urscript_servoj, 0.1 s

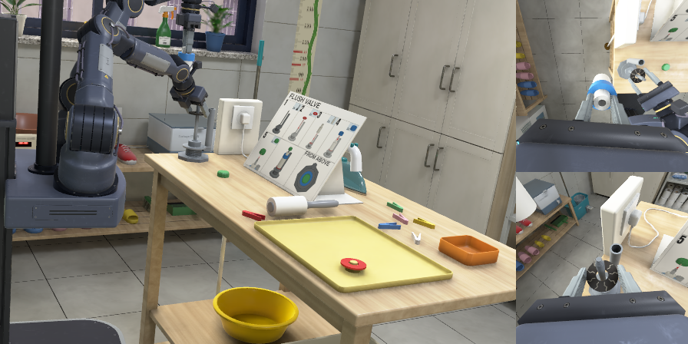R joints -83 74 -55 72 -116 -29 151, 474 337 164, 52 51 -68, 70 -71 0, 57. L joints 1 25 -34 42 -3 106 150, 453 477 357, 0 0 -100, 5 -100 0, 31. Torso joints 438. Base. Camera -144 -1798 566, 36 90 -26, 93 -34 12
servoj([-1.4544, 1.2939, -0.9646, 1.2502, -2.0309, -0.5070, 2.6390]) # right
rq_move(124) # right
servoj([0.0255, 0.4289, -0.6012, 0.7412, -0.0580, 1.8479, 2.6124]) # left
rq_move(184) # left
set_torso([0.438])
set_base([0.000, 0.000, 0.0000])

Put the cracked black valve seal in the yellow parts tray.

servoj([-1.4711, 1.2460, -1.0431, 1.1810, -2.1254, -0.6297, 2.7448]) # right
rq_move(150) # right
servoj([0.0272, 0.4313, -0.6009, 0.7313, -0.0568, 1.8551, 2.6117]) # left
rq_move(210) # left
set_torso([0.436])
set_base([0.000, 0.000, 0.0003])
